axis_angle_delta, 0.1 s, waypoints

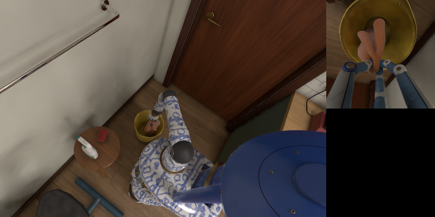R 374 -326 367, 13 -12 -98, 98 -12 14, 4, tips 0 -19 145, 6 -1 147, -5 -1 147. Camera 154 325 1810, 12 -48 -87, -81 -56 20

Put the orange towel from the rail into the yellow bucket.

position: 0.0 0.0 -2.5; gripper: 1.5; thumb: 0.0 1.2 -0.5; index: -2.3 -0.9 -1.6; middle: 2.1 -0.9 -1.6
